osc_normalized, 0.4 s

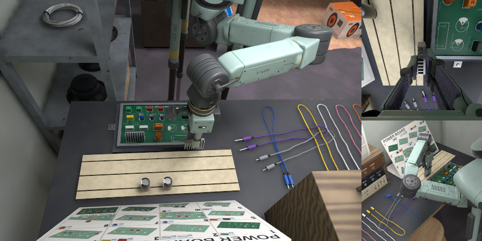R 663 23 87, 0 1 -100, -97 -25 -1, 13. Base. Camera 1051 11 694, -59 -5 -81, -18 98 6

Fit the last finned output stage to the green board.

[-0.189, -0.224, -0.060, 0.000, 0.000, 0.000, 1.00, 0.000, 0.000, 0.000]
